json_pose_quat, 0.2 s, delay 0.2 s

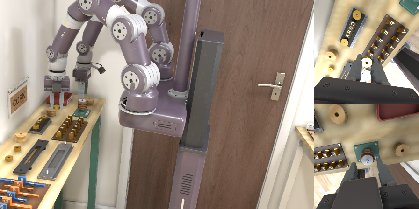R 400 -166 923, 0 0 -100, 14 -99 0, 50. L 420 59 944, 0 0 -100, -89 -46 0, 25. Base. Camera -162 1267 1529, 13 -92 -38, -97 -19 12
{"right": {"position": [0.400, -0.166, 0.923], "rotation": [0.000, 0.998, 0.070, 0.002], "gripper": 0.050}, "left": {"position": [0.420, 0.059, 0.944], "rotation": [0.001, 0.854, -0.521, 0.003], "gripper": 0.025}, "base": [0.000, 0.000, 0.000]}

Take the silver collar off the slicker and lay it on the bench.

{"right": {"position": [0.399, -0.168, 0.895], "rotation": [-0.002, 0.998, 0.066, 0.006]}, "left": {"position": [0.420, 0.058, 0.944], "gripper": 0.000}}
